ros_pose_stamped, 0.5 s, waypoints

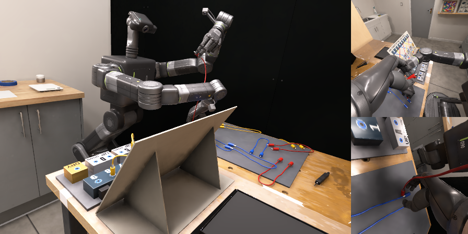R 468 -16 920, 9 38 -92, -95 -25 -20, 34, tips 15 22 124, 24 72 126, 6 71 125, -10 40 66, -22 39 59. L 421 -8 1273, -47 -25 -85, -47 88 0, 8, tips 15 -36 124, 24 -59 125, 6 -59 125, -10 -43 56, -22 -42 50. Base. Camera 815 -957 1292, -43 85 -32, 87 48 8
right_pose: {position: {x: 0.4681, y: -0.0164, z: 0.9202}, orientation: {x: -0.788, y: 0.583, z: 0.076, w: 0.182}}
right_gripper: {position: 0.0340}
right_thumb: {thumb_x: 0.0151, thumb_y: 0.0225, thumb_z: 0.1243}
right_index: {index_x: 0.0241, index_y: 0.0717, index_z: 0.1255}
right_middle: {middle_x: 0.0064, middle_y: 0.0713, middle_z: 0.1252}
right_ring: {ring_x: -0.0099, ring_y: 0.0400, ring_z: 0.0658}
right_little: {little_x: -0.0215, little_y: 0.0392, little_z: 0.0592}
left_pose: {position: {x: 0.4214, y: -0.0075, z: 1.2731}, orientation: {x: 0.233, y: -0.933, z: 0.068, w: 0.267}}
left_gripper: {position: 0.0080}
left_thumb: {thumb_x: 0.0153, thumb_y: -0.0359, thumb_z: 0.1243}
left_index: {index_x: 0.0236, index_y: -0.0591, index_z: 0.1245}
left_middle: {middle_x: 0.0060, middle_y: -0.0588, middle_z: 0.1252}
left_ring: {ring_x: -0.0099, ring_y: -0.0432, ring_z: 0.0560}
left_little: {little_x: -0.0219, little_y: -0.0419, little_z: 0.0504}
base: {forward: 0.0000, left: 0.0000, turn_left: 0.000}

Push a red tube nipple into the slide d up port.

right_pose: {position: {x: 0.4624, y: -0.0156, z: 0.9190}, orientation: {x: -0.840, y: 0.507, z: 0.024, w: 0.190}}
right_gripper: {position: 0.0342}
right_thumb: {thumb_x: 0.0152, thumb_y: 0.0218, thumb_z: 0.1243}
right_ring: {ring_x: -0.0099, ring_y: 0.0400, ring_z: 0.0659}
right_little: {little_x: -0.0210, little_y: 0.0391, little_z: 0.0582}
left_pose: {position: {x: 0.4292, y: -0.0238, z: 1.2728}, orientation: {x: 0.233, y: -0.933, z: 0.067, w: 0.267}}
left_gripper: {position: 0.0000}
left_thumb: {thumb_x: 0.0167, thumb_y: -0.0481, thumb_z: 0.1202}
left_index: {index_x: 0.0226, index_y: -0.0529, index_z: 0.1222}
left_middle: {middle_x: 0.0062, middle_y: -0.0525, middle_z: 0.1224}
left_ring: {ring_x: -0.0101, ring_y: -0.0430, ring_z: 0.0559}
left_little: {little_x: -0.0216, little_y: -0.0419, little_z: 0.0503}
